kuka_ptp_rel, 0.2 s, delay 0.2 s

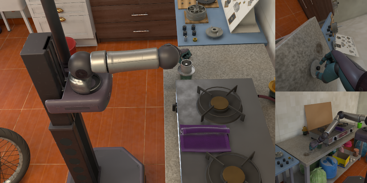R joints -4 89 56 85 -148 33 43, 543 409 29, 53 -9 -85, 16 99 0, 15, tips 15 26 124, 16 68 125, 6 44 74, -10 40 66, -22 39 59. Torso joints 811. Base. Camera 371 -924 1187, -7 70 -72, 100 2 -8

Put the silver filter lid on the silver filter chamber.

PTP_REL {A1 0.07, A2 -0.14, A3 -0.09, A4 0.08, A5 0.11, A6 -0.28, A7 -0.17}
GRIP(9.1)
SET_thumb({thumb_x -0.1, thumb_y 5.2, thumb_z 0.0})
SET_index({index_x -0.9, index_y -4.2, index_z 0.0})
